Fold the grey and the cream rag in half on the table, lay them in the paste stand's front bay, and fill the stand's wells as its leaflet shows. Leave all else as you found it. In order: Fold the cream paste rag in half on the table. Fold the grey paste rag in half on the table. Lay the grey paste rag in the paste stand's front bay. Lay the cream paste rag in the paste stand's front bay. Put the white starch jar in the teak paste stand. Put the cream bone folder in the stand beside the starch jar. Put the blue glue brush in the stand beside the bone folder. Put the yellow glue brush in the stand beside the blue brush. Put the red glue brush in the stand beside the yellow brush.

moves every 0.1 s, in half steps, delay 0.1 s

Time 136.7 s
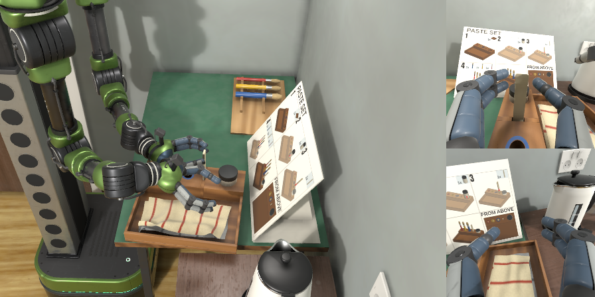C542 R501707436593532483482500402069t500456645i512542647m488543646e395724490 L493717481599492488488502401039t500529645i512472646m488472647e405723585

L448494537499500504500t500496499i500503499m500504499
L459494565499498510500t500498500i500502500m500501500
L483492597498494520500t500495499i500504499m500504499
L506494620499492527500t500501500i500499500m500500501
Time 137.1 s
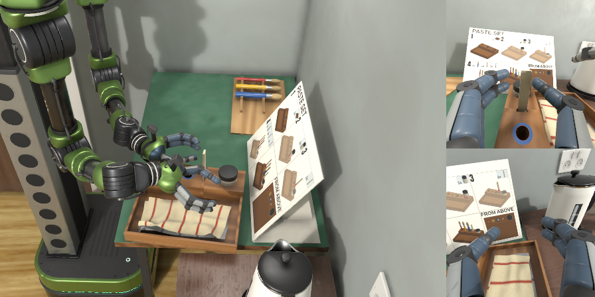C542 R501707436593531483482500402069t500456645i512542647m488543646e395724490 L487716484599493488488502401036t500527645i512473646m488474646e402724591

L527494634499488533500i500500501m500499500
L538492637500486537500t500502501i500499501
L547492636501486542500m500499500
L553492631500486544500
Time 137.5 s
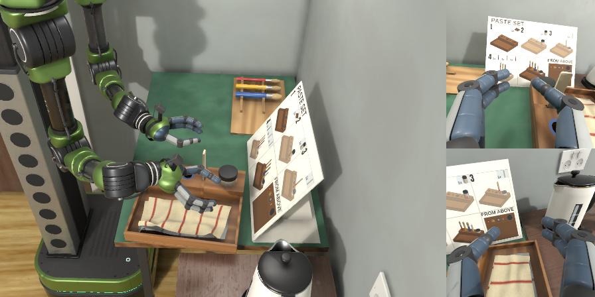C542 R501707436593531483482500402069t500456645i512542647m488543646e395724490 L488716503599509493493500400035t500527645i512474646m488475647e396724603

L562492627502488544500
L567492623502488546500
L575492619502490546500
L580492614501492548500
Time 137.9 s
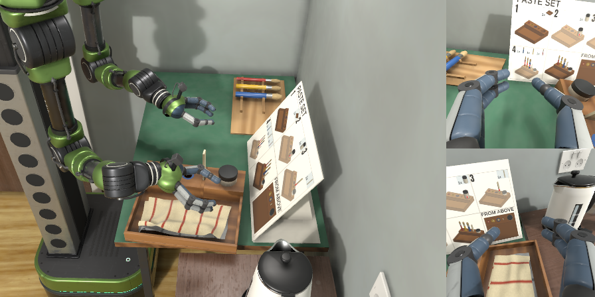C542 R501707436593531483482500402069t500456645i512542647m488543646e395724490 L499716528593536501501500400036t500527646i512474647m488474647e392723605

L585492613501496548500
L589494612501498548500
L591494613501500548500
L593496611501500548500
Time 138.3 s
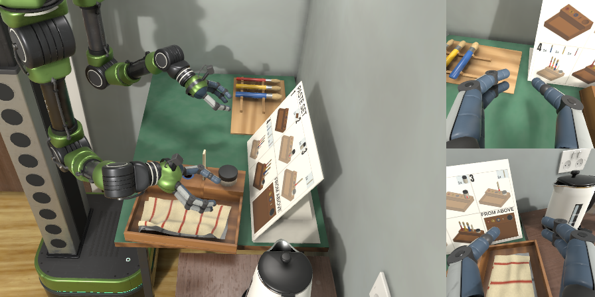C542 R501707436593531483482500402069t500456645i512542647m488543646e395724490 L513716546580559504504501400036t500527646i512474647m488474647e400724596

L593498611501500550500
L592498609501502550500
L590500608499502549500
L589502606499504549500
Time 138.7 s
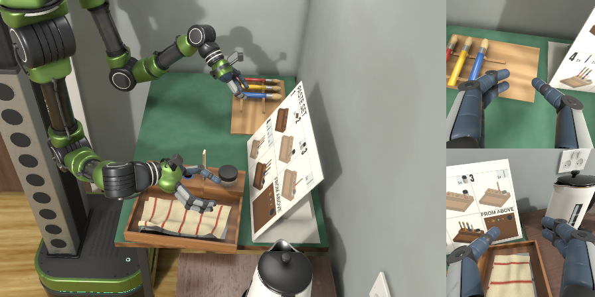C542 R501707436593532483482500402069t500456645i512542647m488543646e395724490 L528716564561579504503503400036t500527646i512474647m488474647e423721592

L585506603499504549500
L583510598499504549500
L578518592499504549500
L573524587499504549500
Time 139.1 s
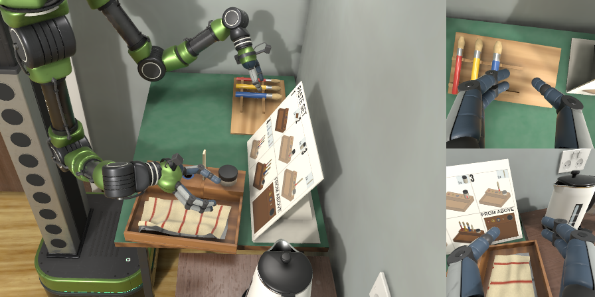C542 R501707436593531483482500402069t500456645i512542647m488543646e395724490 L542718580537593502500502400036t500527646i512474647m488474647e448711597

L569534582499504549500
L560544575498504545500
L541554555497504534500
L520556533498502520500
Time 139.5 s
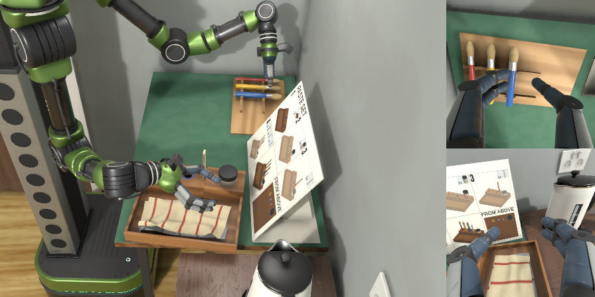C542 R501707436593531483482500402069t500456645i512542647m488543646e395724490 L554724594510600500497501400036t500527646i512474647m488474647e467695603

L506542514
hold
L498508501500500500500
hold
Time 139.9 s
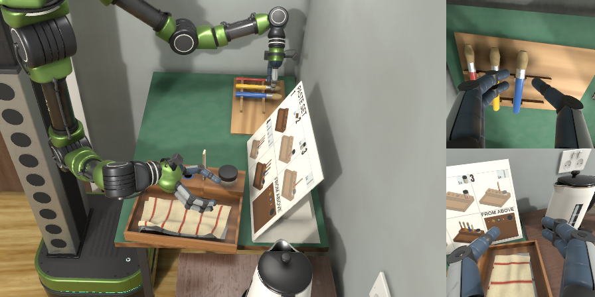C542 R501707436593531483482500402069t500456645i512542647m488543646e395724490 L556731598501600500496500400036t500527646i512474647m488474647e472689606

hold
hold
hold
L498498499
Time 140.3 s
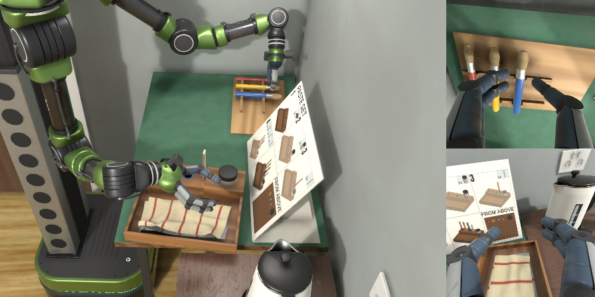C542 R501707436593531483482500402069t500456645i512542647m488543646e395724490 L556732598501600499496499400036t500527646i512474647m488474647e472689606

L499498498
hold
L499498498
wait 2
L498518499500502500500
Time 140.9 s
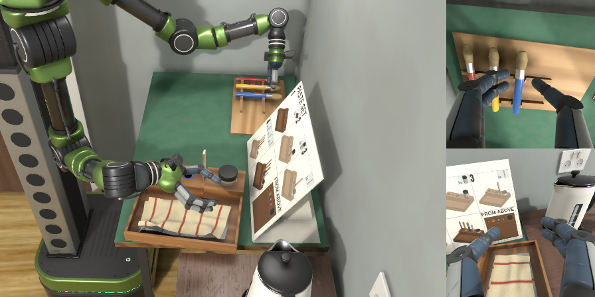C542 R501707436593531483482500402069t500456645i512542647m488543646e395724490 L556732597501600499496500400036t500527646i512474647m488474647e472689605

L498536499502504501500
L496550499502506501500
L498552499
L498548499
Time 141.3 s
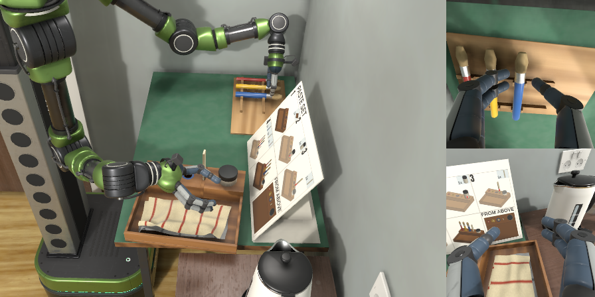C542 R501707436593531483482500402069t500456645i512542647m488543646e395724490 L556736597500600500495500400036t500527646i512474647m488474647e472689605

L498540501
L498526501500500500500
hold
hold
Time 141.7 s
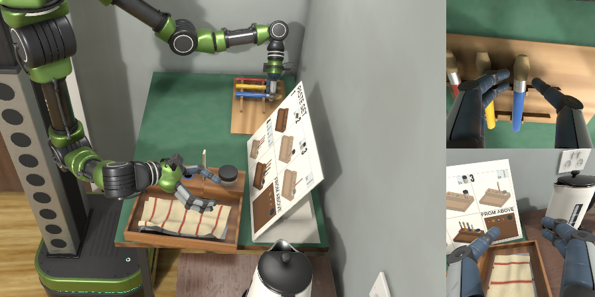C542 R501707436593531483482500402069t500456645i512542647m488543646e395724490 L556744597500600500494500400036t500527646i512474647m488474647e471690605

L498500499t500496500i500505500m500504500
Lt500495500m500505500
Lt500495500i500505500m500505500
Lt500495500i500505500m500505500
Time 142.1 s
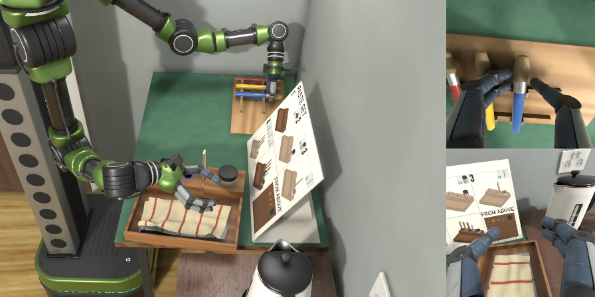C542 R501707436593531483482500402069t500456645i512542647m488543646e395724490 L556744597500600500494500400029t500524646i512478647m488477647e471690605

Lt500495500i500505500m500505500
Lt500495500i500505500m500505500
Lt500495500i500505500m500505500
Lt500499500i500501500m500501500
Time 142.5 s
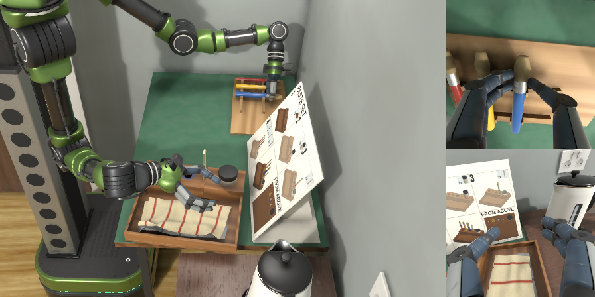C542 R501707436593531483482500402069t500456645i512542647m488543646e395724490 L556744597500600500494500400021t500519646i512481647m488482647e471690605

Lt500492497i500507498m500506498
Lt500484493i500513495m500512495
Lt500478489i500518492m500516493
Lt500480491
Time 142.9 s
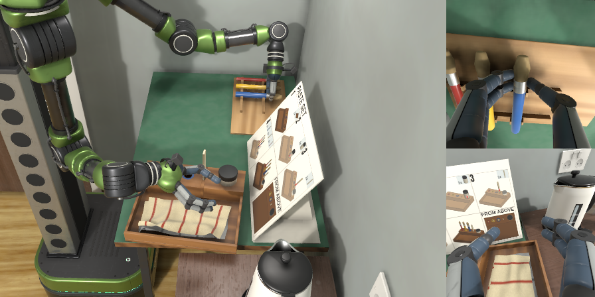C542 R501707436593531483482500402069t500456645i512542647m488543646e395724490 L556744597500600500494500400017t500517645i512482647m488483647e471690605

Lt500480491m500517493
Li500518493
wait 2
L496474499
L495452496499502498500
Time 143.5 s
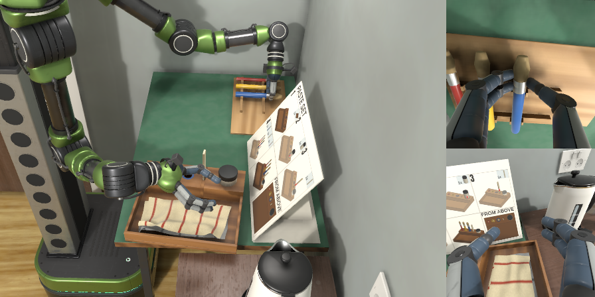C542 R501707436593531483482500402069t500456645i512542647m488543646e395724490 L556744597500600500494500400017t500516644i512483647m488483646e471690605

L487430480494504490500
L474422459491508481500
L460420435487512471500
L446424418485514465500
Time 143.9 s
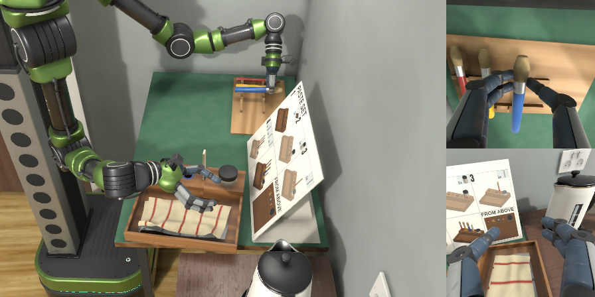C542 R501707436593532483482500402069t500456645i512542647m488543646e395724490 L555735594505600498492498400017t500516644i512483647m488483646e469693604

L437428407482516462500
L432432400480516459500
L431438398480516459500
L428442395480516459500
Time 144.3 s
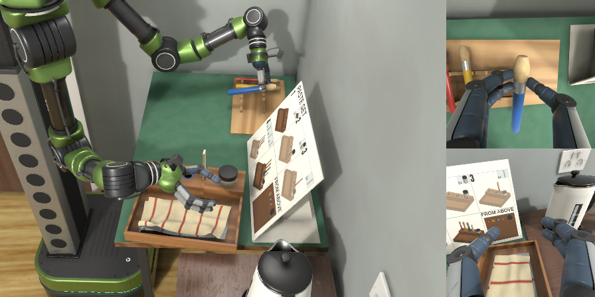C542 R501707436593531483482500402069t500456645i512542647m488543646e395724490 L546722578528595486481491402017t500516644i512483647m488483646e456704600

L426446394480518459500
L423448391480518459500
L423450391480516459500
L421454391480516459500
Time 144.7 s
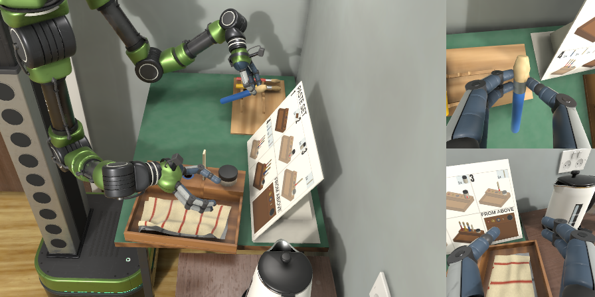C542 R501707436593531483482500402069t500456645i512542647m488543646e395724490 L534713560547584474470487406017t500516644i512483647m488483646e442713596

L420456392480516461500t500481492
L420460392480516461500
L420462392478516461500
L418464392478516461500
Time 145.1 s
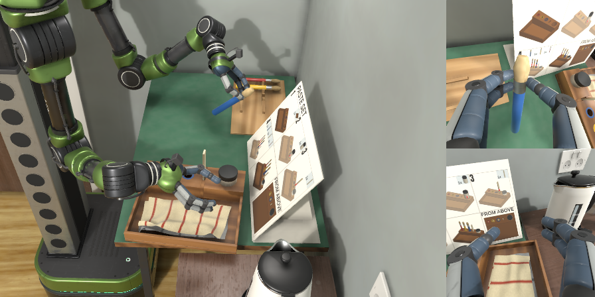C542 R501707436593531483482500402069t500456645i512542647m488543646e395724490 L522706542561569461459485410017t500516644i512483647m488483646e428719592

L418466392480518459500
L417468389480518459500
L417472389480518459500
L416476391480516461500
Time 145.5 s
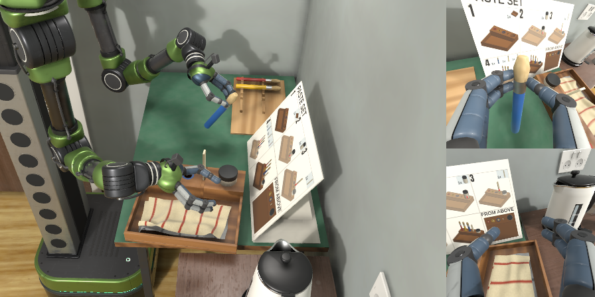C542 R501707436593531483482500402069t500456645i512542647m488543646e395724490 L510700524570549448447487416017t500516644i512483647m488483646e414723592

L416480391480516461500
L414486391480516461500
L415492389480516459500
L415500389482516460500
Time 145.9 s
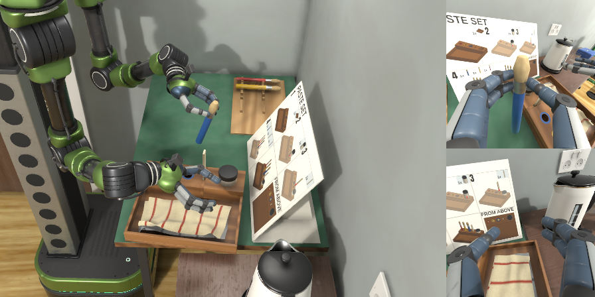C542 R501707436593531483482500402069t500456645i512542647m488543646e395724490 L496697505574527438438490422017t500516644i512483647m488483646e403724595

L418508392484514462500
L426516402485512465500
L443530428489510474500
L464536457494506484500t500482493i500519492m500518493
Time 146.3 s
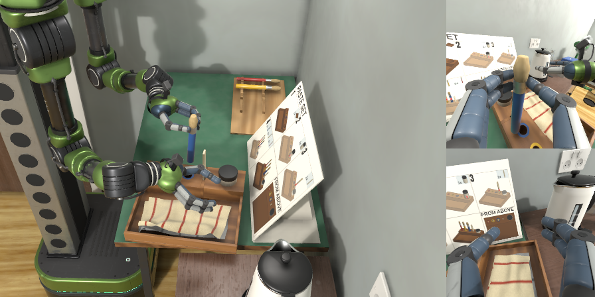C542 R501707436593532483482500402069t500456645i512542647m488543646e395724490 L484698488572505431431497428017t500516644i512483647m488483646e399724597

L483530481
L491516493499502496500
hold
hold
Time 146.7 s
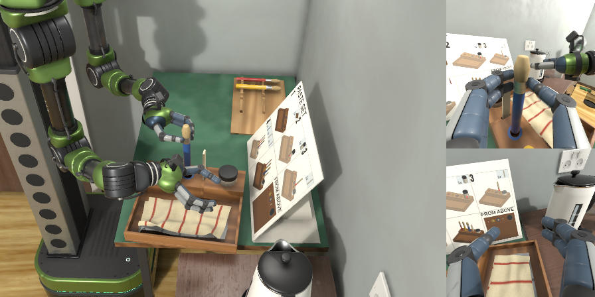C542 R501707436593532483482500402069t500456645i512542647m488543646e395724490 L481702484571500430430500429017t500517645i512483647m488483646e398724598

hold
hold
L499502502
L500506500499500502500
L502508499
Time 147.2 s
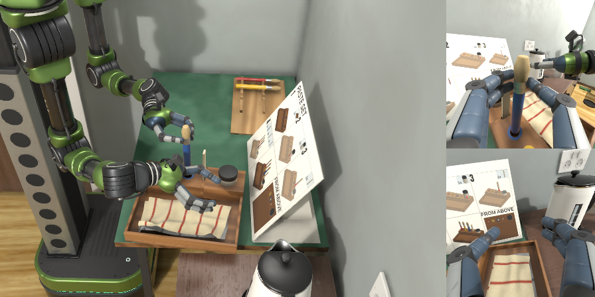C542 R501707436593532483482500402069t500456645i512542647m488543646e395724490 L481702484571500429429500429017t500517645i512483647m488483646e398724598

L501510498
L500512500
L498514501
L498514501
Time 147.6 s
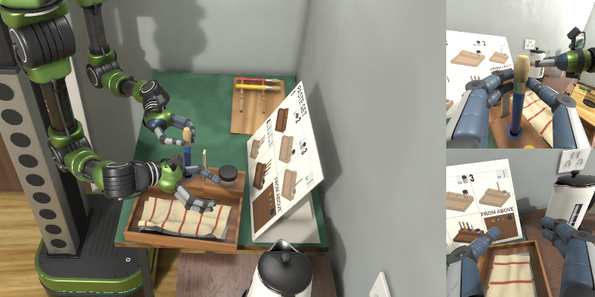C542 R501707436593532483482500402069t500456645i512542647m488543646e395724490 L481704483571501430430499429017t500517645i512483647m488483646e398724598

L498514501498500499500
L498512501
hold
hold
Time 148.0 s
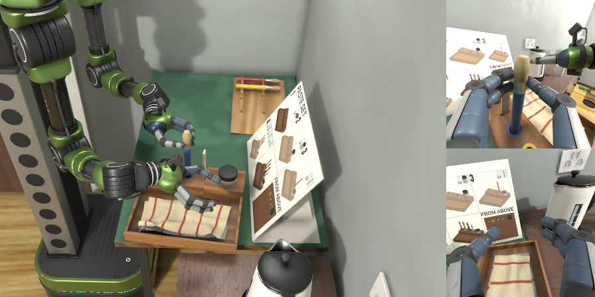C542 R501707436593532483482500402069t500456645i512542647m488543646e395724490 L481707483571500429429499429017t500517645i512483647m488483646e398724598

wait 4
L497498503
hold
hold
L499518504
L499538504
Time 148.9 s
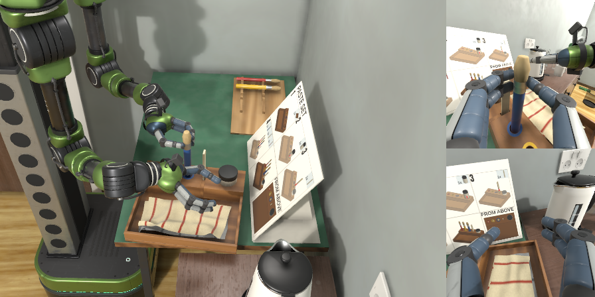C542 R501707436593532483482500402069t500456645i512542647m488543646e395724490 L481707483571500429429499429017t500517645i512483647m488483646e398724599

L499552504
L497552503t500486495i500514495m500513495
L498536501t500495499i500505499m500505499
L498520501t500501500i500499500m500499500
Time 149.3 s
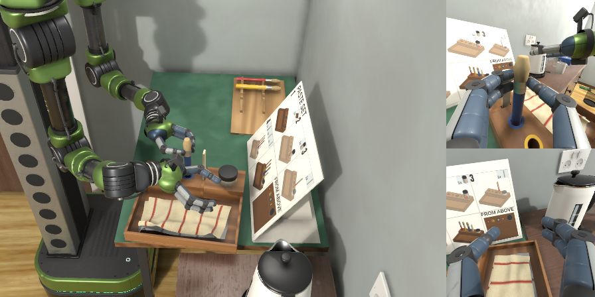C542 R501707436593532483482500402069t500456645i512542647m488543646e395724490 L481715484571500429429499429017t500517645i512483647m488483646e397724599

Lt500502500i500498500m500498500
Lt500503500i500497500m500497500
Lt500504500i500496500m500496500
Lt500510500i500491500m500491500
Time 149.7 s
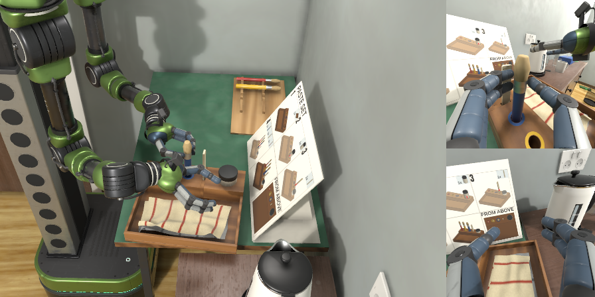C542 R501707436593532483482500402069t500456645i512542647m488543646e395724490 L481716484571500430430499429022t500520645i512481647m488481647e397724600

Lt500508500
hold
hold
hold
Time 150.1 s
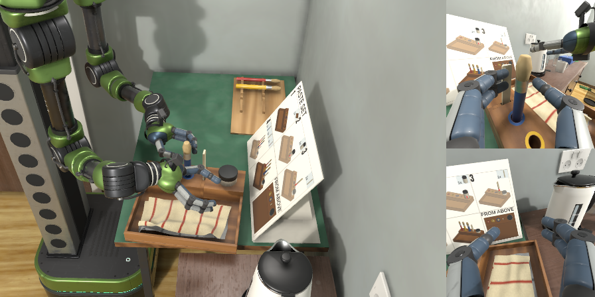C542 R501707436593532483482500402069t500456645i512542647m488543646e395724490 L481717484571500430430499429039t500529645i512472647m488472647e397724600

hold
hold
L481494517
L467490536502500501500t500496500i500504500m500504500
L468488564505498505500t500495499i500505499m500504499
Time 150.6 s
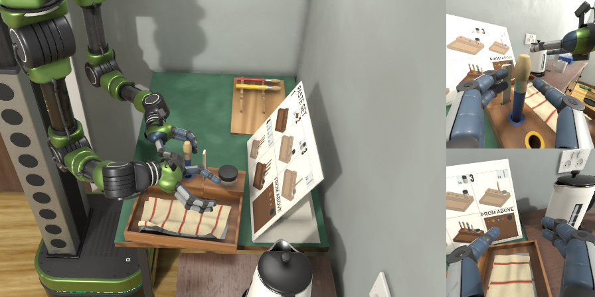C542 R501707436593532483482500402069t500456645i512542647m488543646e395724490 L481716484571500430430499429040t500529645i512472647m488472647e396724600

L484488587506496514500t500497500i500504500m500503500
L513492608508492523500t500494499i500506499m500505499
L539496619510488530500t500487496i500510497m500510497
L559498624513486535500t500501500i500499500m500501500
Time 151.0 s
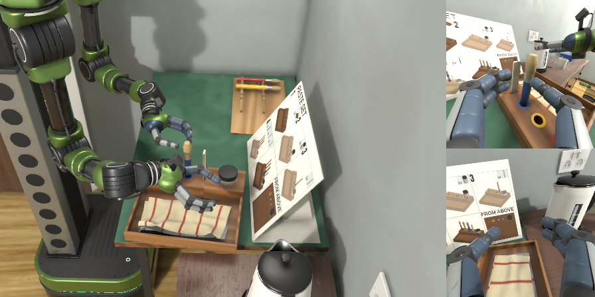C542 R501707436593531483482500402069t500456645i512542647m488543646e395724490 L478715494572505430430498428032t500525645i512476647m488475646e389723607

L571498626514484539500t500504501i500497501m500498501
L579500624516482540500m500495502
L584500623516480540500
L587502620516480540500i500499500
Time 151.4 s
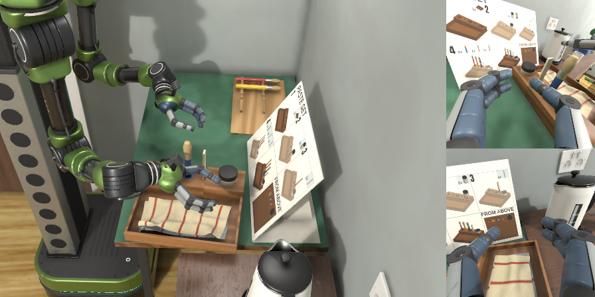C542 R501707436593531483482500402069t500456645i512542647m488543646e395724490 L489715516573527437438489422029t500524645i512477647m488477646e385722605

L589500619516480540500
L591500619518480540500
L594500618518480538500
L596502618518482538500
